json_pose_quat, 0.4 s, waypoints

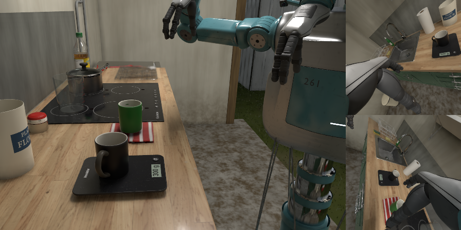R 315 -392 341, 0 0 -100, 100 0 0, 96, tips 15 -12 123, 21 106 124, 4 106 125. L 407 -34 289, 0 0 -100, -100 0 0, 96, tips 15 12 123, 21 -106 124, 4 -106 125. Camera 1006 144 409, -72 -59 -36, -64 77 1
{"right": {"position": [0.315, -0.392, 0.341], "rotation": [0.000, 0.707, 0.708, 0.001], "gripper": 0.096, "thumb": [0.015, -0.012, 0.123], "index": [0.021, 0.106, 0.124], "middle": [0.004, 0.106, 0.125]}, "left": {"position": [0.407, -0.034, 0.289], "rotation": [0.001, 0.707, -0.707, 0.000], "gripper": 0.096, "thumb": [0.015, 0.012, 0.123], "index": [0.021, -0.106, 0.124], "middle": [0.004, -0.106, 0.125]}}

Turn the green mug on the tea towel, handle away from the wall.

{"right": {"position": [0.317, -0.392, 0.360], "rotation": [0.001, 0.707, 0.708, 0.001]}, "left": {"position": [0.408, -0.034, 0.308], "rotation": [0.000, 0.707, -0.707, 0.000]}}
